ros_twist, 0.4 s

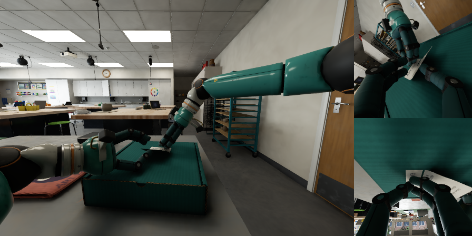R 606 19 91, 2 57 -82, -100 5 0, 0, tips 0 -7 145, 12 1 144, -12 3 146. L 529 70 112, 67 -73 -12, -56 -39 -73, 22, tips 0 21 146, 12 -18 147, -12 -18 146. Base. Head -3 8. Camera 196 -5 242, 99 -5 -14, -5 -100 0

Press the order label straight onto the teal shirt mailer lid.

right_twist: {linear: {x: 0.003, y: 0.017, z: 0.030}, angular: {x: 0.00, y: 0.00, z: 0.00}}
right_gripper: {position: 0.000}
right_thumb: {thumb_x: 0.000, thumb_y: 0.000, thumb_z: 0.000}
right_index: {index_x: 0.000, index_y: 0.000, index_z: 0.000}
right_middle: {middle_x: 0.000, middle_y: 0.000, middle_z: 0.000}
left_twist: {linear: {x: 0.000, y: 0.000, z: 0.000}, angular: {x: 0.00, y: 0.00, z: 0.00}}
left_gripper: {position: 0.020}
left_thumb: {thumb_x: 0.000, thumb_y: -0.005, thumb_z: -0.001}
left_index: {index_x: 0.000, index_y: 0.000, index_z: 0.000}
left_middle: {middle_x: 0.000, middle_y: 0.000, middle_z: 0.000}
cmd_vel: {linear: {x: 0.000, y: 0.000}, angular: {z: 0.000}}
head: {pan: 0.00, tilt: 0.00}
